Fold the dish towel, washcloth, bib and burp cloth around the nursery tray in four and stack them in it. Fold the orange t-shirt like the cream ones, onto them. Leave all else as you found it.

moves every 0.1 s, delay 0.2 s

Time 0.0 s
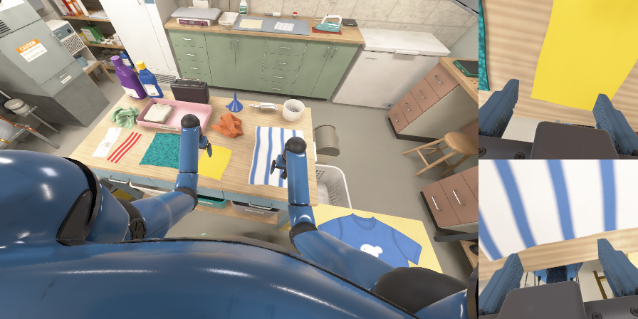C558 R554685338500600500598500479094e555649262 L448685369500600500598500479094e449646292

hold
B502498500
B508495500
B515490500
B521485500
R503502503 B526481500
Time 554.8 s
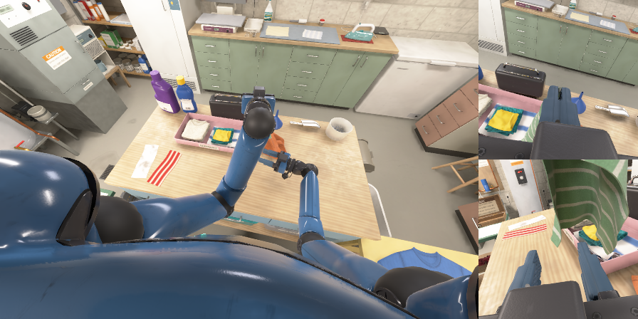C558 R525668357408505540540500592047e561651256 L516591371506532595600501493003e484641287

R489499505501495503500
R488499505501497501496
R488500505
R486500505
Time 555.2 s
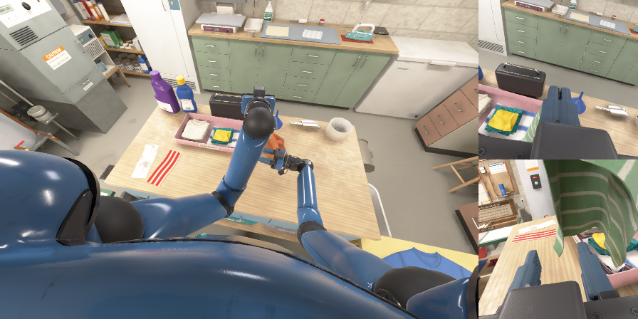C558 R521668359406502534534500594043e561649263 L516591371506532595600501493003e484641287

R484500505
R484500505
R486500505500500500497
R487500504
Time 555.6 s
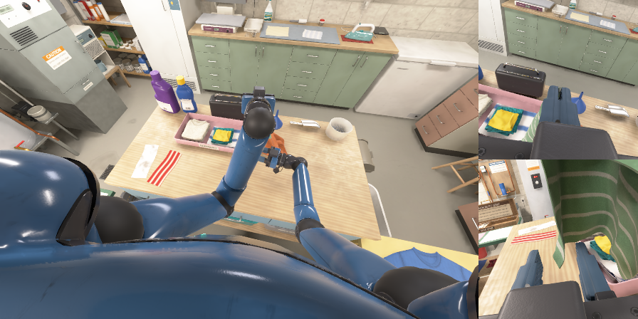C558 R514668362406502534534500594043e560648265 L516591371506532595600501493003e484641287

R489500503
R494500502
hold
hold
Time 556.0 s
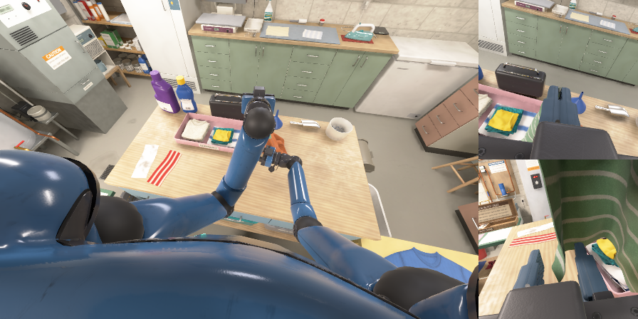C558 R509668363406502534534500594040e558648266 L516591371506532595600501493003e484641287

R500500499500500500460
hold
hold
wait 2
R500499500
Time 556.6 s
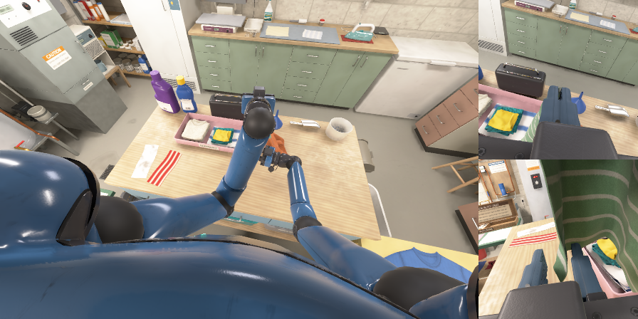C558 R509668363406502534534500594018e558648266 L516591371506532595600501493003e484641287

hold
hold
hold
hold
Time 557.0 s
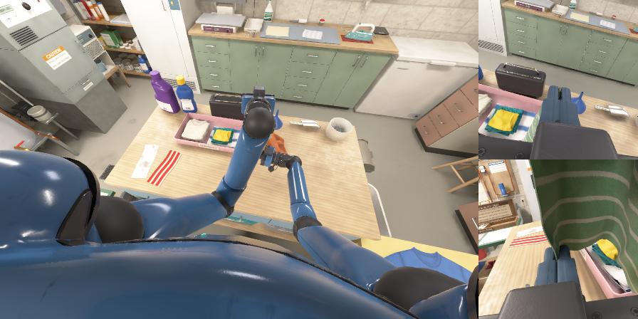C558 R509668363406502534534500594002e558648266 L516591371506532595600501493003e484641287

hold
hold
hold
hold
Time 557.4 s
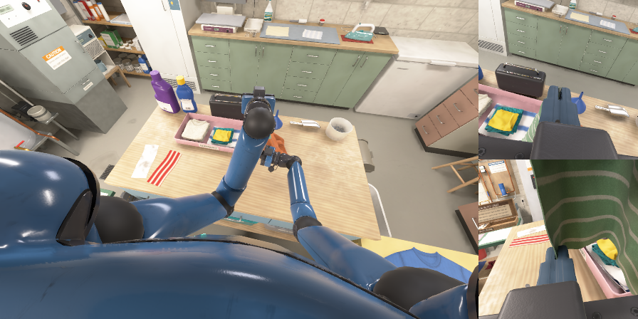C558 R509668363406502534534500594002e558648266 L516591371506532595600501493003e484641287

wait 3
R504499498501501498500 L495501500500502500500
R508497497501501496500 L490502501500504500500
R510496496502501496500 L488503501501505500500
R510496496502501495500 L486503501501505500500
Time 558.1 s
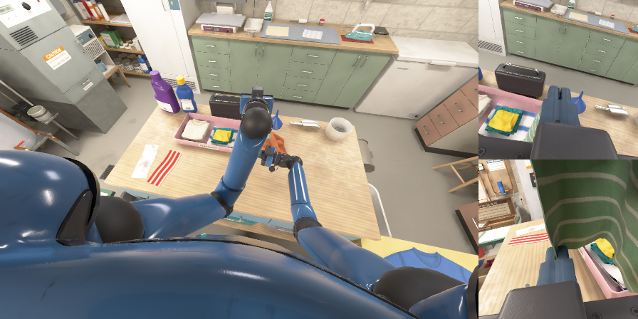C558 R512667363406505535535497594002e559648264 L513591372510531594599501489003e481642287

R511496496502501495500 L486504501500505500500
R512495496503501495500 L486505501500505500500
R513495495503501494500 L486506501500505500500
R514495495502501493500 L486507501500506500500
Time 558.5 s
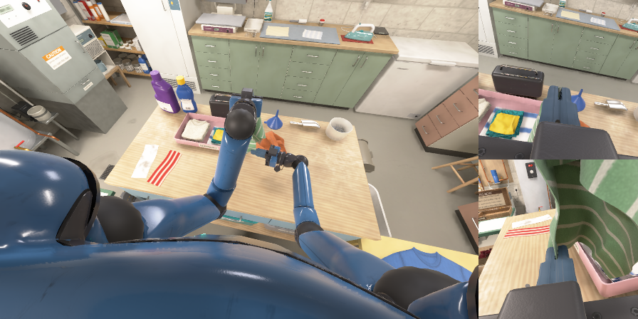C558 R516665361408511537536492593002e560650261 L507593372516531594598501483003e475645286

R514494496503501493500 L485507501500506500500
R514493496503501493500 L485507501500507500500
R514492495503501493500 L485508501500507500500
R514492495503501493500 L486510501500507500500
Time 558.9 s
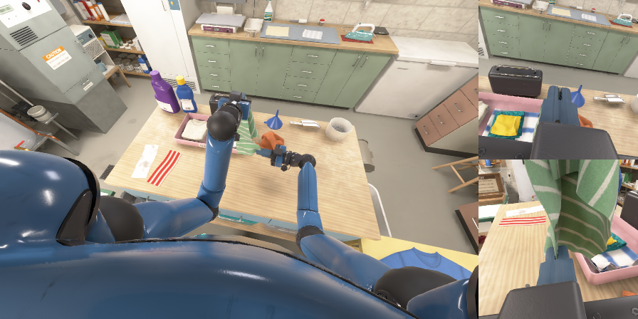C558 R523663359410519539536484592002e561651258 L501596373525531592596501473003e467648284

R515492496503501492500 L488510501500507500500
R514491496503501492500 L489510500500507500500
R514491497504501492500 L490512499500508500500
R514490497504501492500 L492512499500508500500
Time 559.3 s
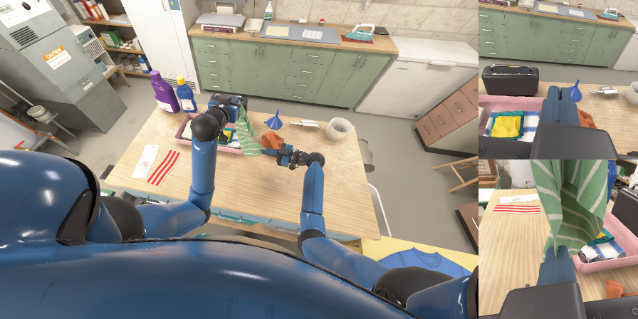C558 R529659357413528542535475590002e562651255 L495601373535531588593501463003e460650281

R513489497503502491500 L495513499500508500500
R512489497503502491500 L497514498500508500500
R512489497504501491500 L499515497500507500500
R511488498504501491500 L500517497500505500500
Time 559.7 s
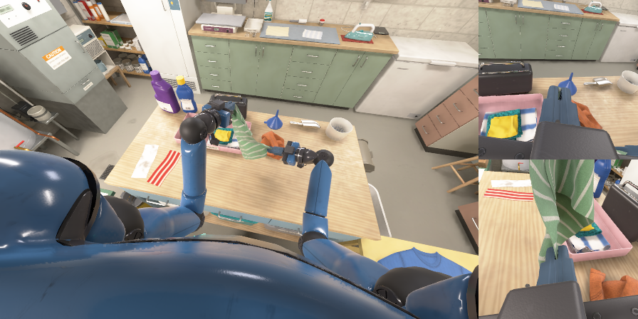C558 R535655356419537545534466588002e562652254 L493607372546531583587501452003e455652276

R510487499504502491500 L501519497501505499500
R509486499504503491500 L502521497501505499500
R508486499504504492500 L502522497501505499500
R507485500505505493500 L502523496501505500500
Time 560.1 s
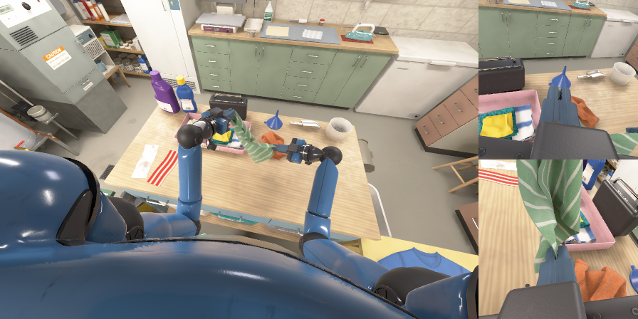C558 R540649355426545550531456584002e562652254 L493616371553530580583500445003e453654268

R508483501505505493500 L501525496501504500500
R508482501505506493500 L502526496500504499500
R508482502505506493500 L503526497500505499500
R507482502505506493500 L503525497501505500500
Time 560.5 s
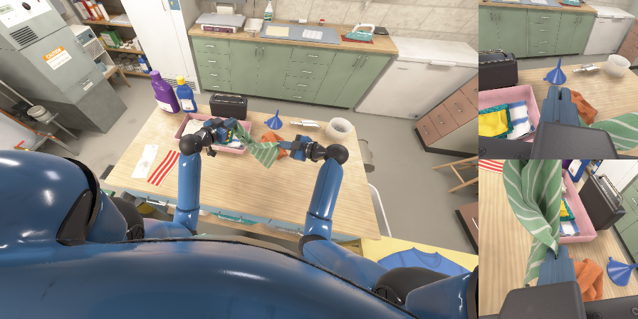C558 R544642356436549559532447578002e562652253 L494627370558529576579500439003e451655260

R507480502505506493500 L503524497501505500500
R507480502505506493500 L504522497501505499500
R507480503505506493500 L504520496501504499500
R507479503505506493500 L504518496500504500500
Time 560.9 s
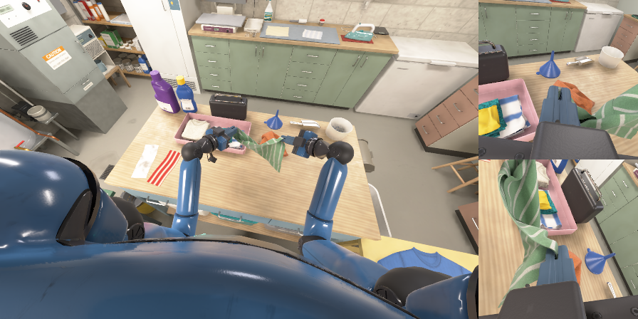C558 R547633356447550569533438571002e562652254 L496638369564527572574500433003e450655254

R507479503505506493500 L505517497
R506479503505506493500 L506516498
R505479503505505493500 L508514497
R505480503504505494500 L509513496500499500500
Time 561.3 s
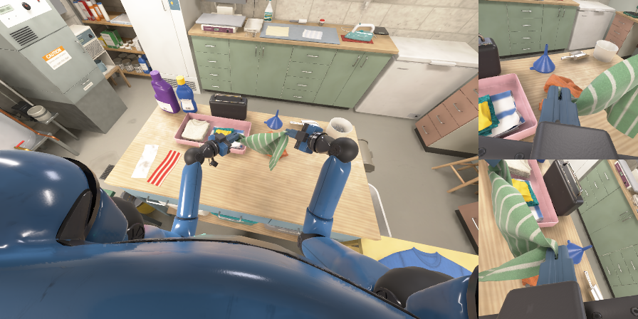C558 R550623358461550578531428562002e561651257 L498646367567527569572500431003e450655251

R504480503504506494500 L511513496
R504480503505506493500 L513512496
R503481503504505494500 L514512496
R502482503504505495500 L515511495500499500500
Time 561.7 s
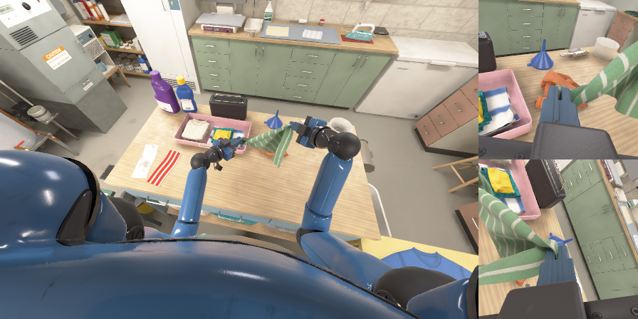C558 R552614359473548584529421554002e561649261 L504652366566527570573500432003e449655249

R502482504504506495500 L516511495
R502482504503507495500 L517510495
R500483503503506495500 L517508495500499500500
R499484504503506496500 L517508495
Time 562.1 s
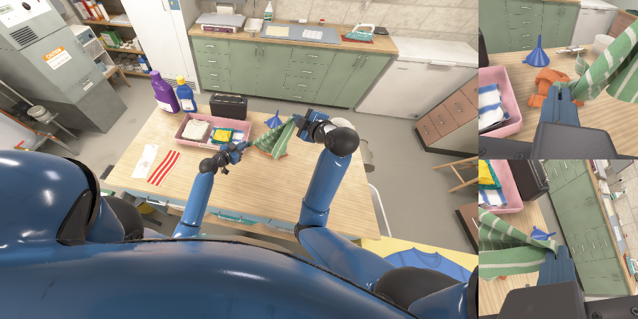C558 R553607361483545587527417549002e559648266 L510656364565527571574500432003e448655247

R499484504503506496500 L517507495
R499484504503506496500 L517506496
R499485504502505497500 L516507496500500500500
R499486504502505497500 L515506496
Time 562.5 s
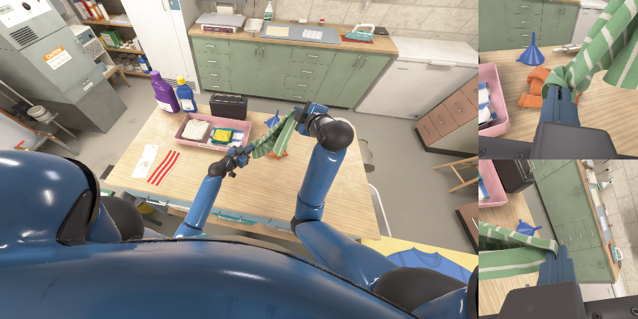C558 R552601363494543590526413543002e556645271 L518659362564527572574500433003e448655248

R499492502 L509503497
hold
R500499499501500500500
R500499499
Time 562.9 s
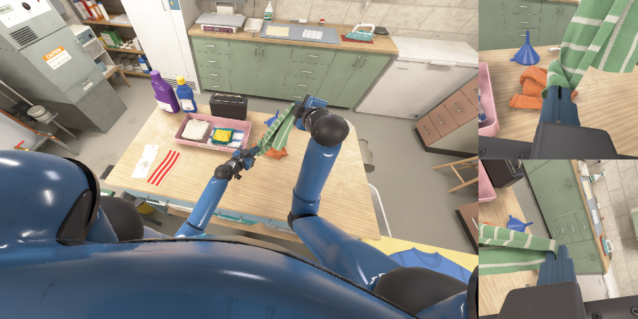C558 R552597364499541591525412540002e554644274 L522661361564526572574500433003e448655248

hold
hold
R499495501501501499500 L504502499500499501500
R498490503502503498500 L510504498
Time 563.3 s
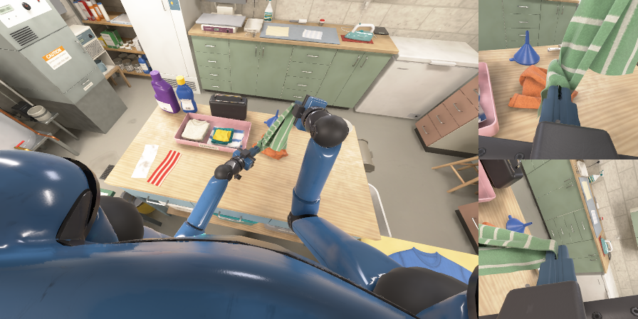C558 R552597364499541591525412540002e554644274 L522661361565526572574500433003e448655248

R498488503502504498500 L513505497
R498488503502504498500 L512505496499500500537
R499491501 L507505497
R500495500501501500500 L502504498
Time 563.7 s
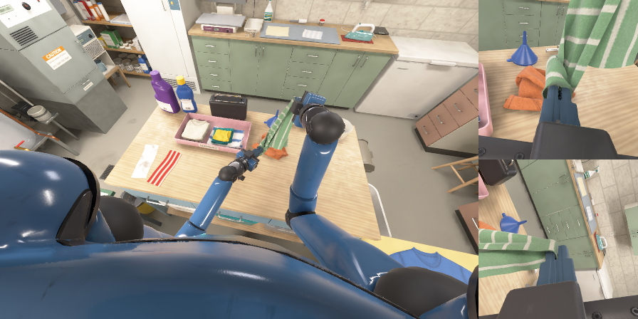C558 R551593365505539592524410537002e551642277 L527662360564526573575500434003e448655249

R501497499501501500500
R500500499
hold
hold
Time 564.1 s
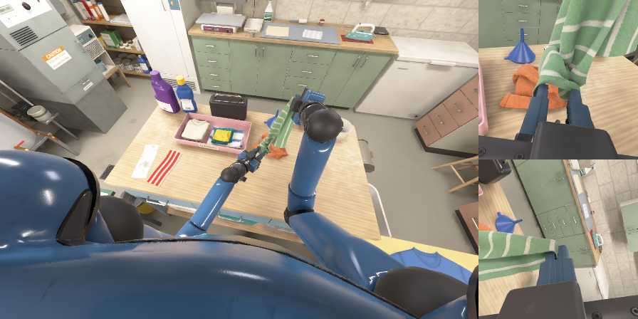C558 R551592365506538592524410535002e551642277 L528663359564527572575500434040e448655250

L498497498
L495495495
L493495492
L492495490
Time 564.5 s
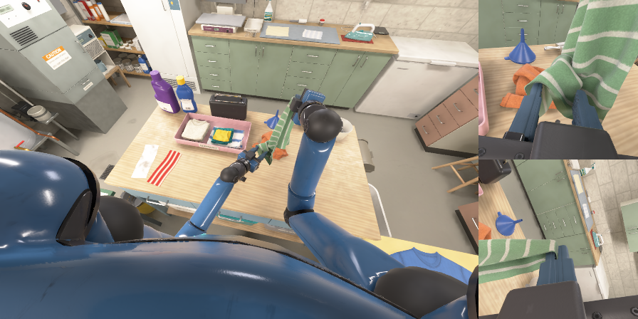C558 R551592365506538592524410536002e551642277 L526662358564527572575500434040e447655248

L491495489
L490496489
L491498489
L491500489500500500504
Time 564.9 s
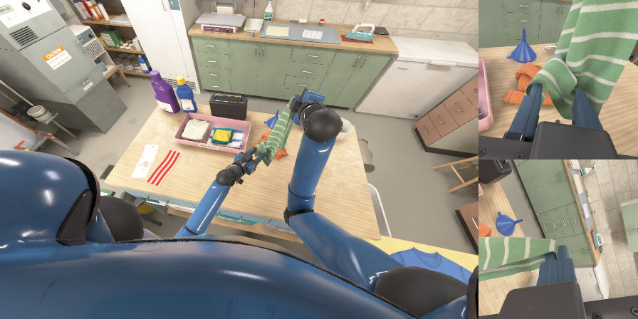C558 R551592365506538592524410536002e551642277 L523660354564527572575500434040e445654244

L491501490
L491504490500500500506
L491507490
L492509491500500500503
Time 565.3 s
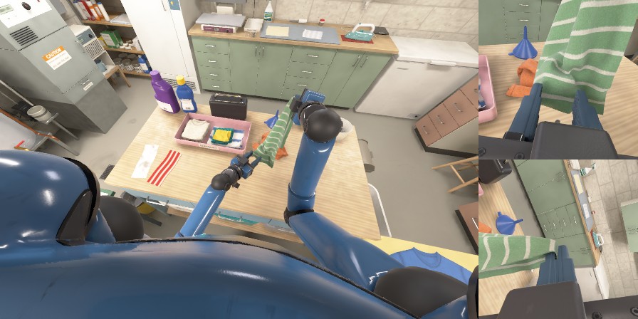C558 R551592365506538592524410536002e551642277 L519661349564527572575500434046e442654238

L493510492
L494512493
L495511494
L495510495
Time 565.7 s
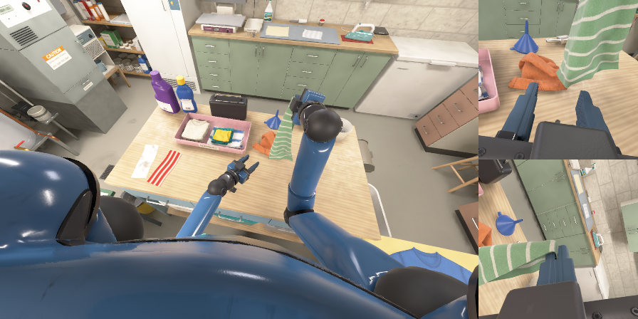C558 R551592365506538592524410536002e551642277 L516665346564527572575500434049e439652233

L497507497
hold
hold
hold
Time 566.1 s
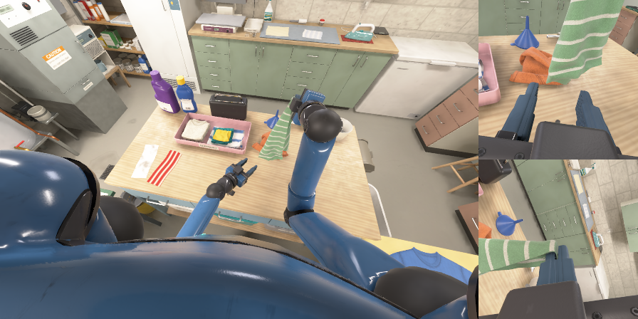C558 R551592365506538592524410536002e551642277 L514668344564527572575500434049e439652232

hold
hold
R501500500
hold
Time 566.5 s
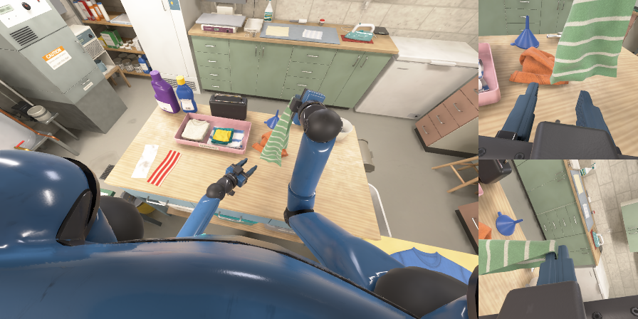C558 R551592365506538592524410536002e551642277 L514668344564527572575500434049e438652231

hold
R500499500
hold
hold
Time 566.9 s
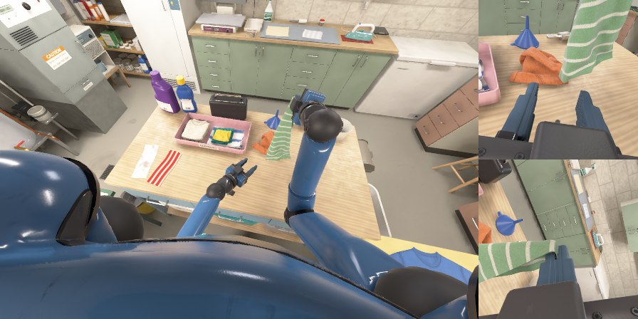C558 R551592365506538592524410536002e551642277 L514668344564527572575500434049e438652232

hold
hold
hold
hold
